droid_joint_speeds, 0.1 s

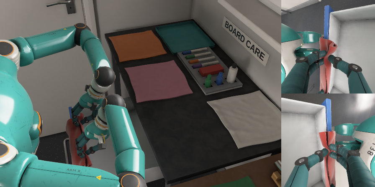R joints 100 51 -70 118 112 -91 -91, 301 -69 802, -51 0 -86, -86 -1 51, 1, tips 0 -8 143, 12 10 146, -12 10 146. L joints 100 53 -71 119 -67 91 88, 304 82 802, -51 1 -86, 86 0 -51, 3, tips 0 8 142, 12 -11 146, -12 -12 146. Torso joints 357. Base. Camera 323 -682 1622, 21 70 -68, 95 -30 -1

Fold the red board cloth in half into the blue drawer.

[-0.07, -0.04, -0.05, -0.14, -0.10, 0.00, -0.13, 1.00, 0.000, 0.000, 0.000, 0.000, 0.000, 0.000, 0.000, 0.000, 0.000, -0.05, -0.04, -0.05, -0.15, -0.08, 0.00, -0.13, 1.00, 0.000, 0.000, 0.000, 0.000, 0.000, 0.000, 0.000, 0.000, 0.000, 0.000, 0.000, 0.000, 0.00]
